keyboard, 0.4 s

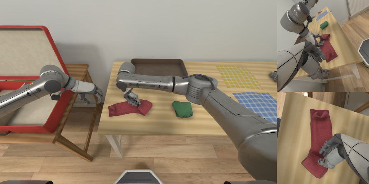R -3 610 413, 64 71 -31, -64 71 31, 15, tips 16 35 134, 25 66 135, 6 66 135, -12 67 131. L -249 534 375, -1 100 0, -96 -1 -27, 36, tips 14 -24 135, 25 -77 136, 6 -77 135, -12 -77 131. Base. Head 0 50. Camera 1468, 0 77 64, 100 0 0

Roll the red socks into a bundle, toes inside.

R> a4 r1 w2 j1 L> x1
